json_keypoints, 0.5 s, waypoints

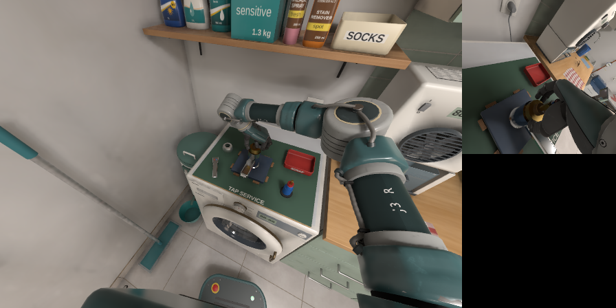R 600 4 135, 1 0 -100, 22 -98 0, 48, tips 15 15 124, 24 79 126, 6 78 125, -10 40 65, -21 39 59. Base. Head 12 48. Camera 132 15 602, 65 13 -75, 20 -98 0
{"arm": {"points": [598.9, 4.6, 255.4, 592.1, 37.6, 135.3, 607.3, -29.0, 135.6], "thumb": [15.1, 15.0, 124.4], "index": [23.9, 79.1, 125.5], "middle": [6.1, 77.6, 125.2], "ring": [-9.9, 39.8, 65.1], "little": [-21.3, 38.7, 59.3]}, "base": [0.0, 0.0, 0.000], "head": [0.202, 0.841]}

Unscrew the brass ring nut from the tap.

{"arm": {"points": [598.9, 6.0, 255.5, 603.9, 28.0, 135.5, 594.9, -16.4, 135.5], "thumb": [17.3, 42.2, 118.2], "index": [22.7, 64.2, 123.2], "middle": [6.3, 63.8, 121.1], "ring": [-9.9, 40.3, 61.5], "little": [-20.3, 39.1, 55.5]}, "base": [0.0, -0.2, 0.000]}
